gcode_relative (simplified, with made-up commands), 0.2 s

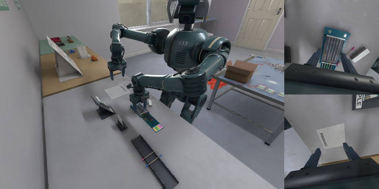R 428 -209 155, 0 -26 -96, 100 0 0, 72. L 408 33 21, 0 -1 -100, -100 -1 0, 63. Base. Camera 718 544 558, -44 -68 -58, -83 56 -4

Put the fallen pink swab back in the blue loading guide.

T2 G91 G1 X-0.2 Y-0.4 Z10.7 A0.0 B0.0 C1.0 S62.5
